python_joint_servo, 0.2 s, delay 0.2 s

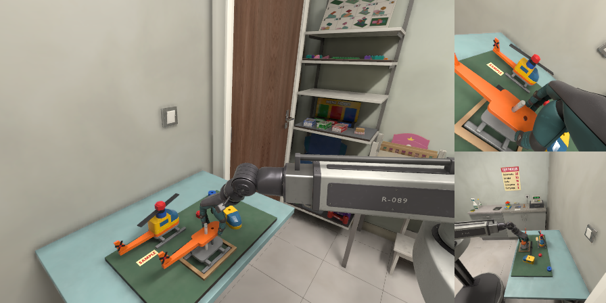R joints -11 84 45 -16 -50 29, 673 94 112, 0 1 -100, 98 -20 -1, 44, tips 16 12 123, 24 72 123, 7 71 124, -8 29 65, -16 31 56. Torso joints 710. Base. Camera 351 610 613, 43 -82 -37, -88 -47 2
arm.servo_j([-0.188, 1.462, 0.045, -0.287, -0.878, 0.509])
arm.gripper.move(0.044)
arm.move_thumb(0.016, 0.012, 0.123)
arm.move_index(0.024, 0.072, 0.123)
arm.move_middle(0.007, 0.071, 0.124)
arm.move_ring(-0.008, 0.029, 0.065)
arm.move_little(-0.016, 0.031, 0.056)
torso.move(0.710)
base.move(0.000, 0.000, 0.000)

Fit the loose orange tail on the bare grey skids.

arm.servo_j([-0.188, 1.442, 0.046, -0.290, -0.859, 0.516])
arm.gripper.move(0.029)
arm.move_thumb(0.017, 0.041, 0.115)
arm.move_index(0.022, 0.055, 0.120)
arm.move_middle(0.006, 0.052, 0.117)
arm.move_ring(-0.008, 0.029, 0.063)
arm.move_little(-0.016, 0.031, 0.058)
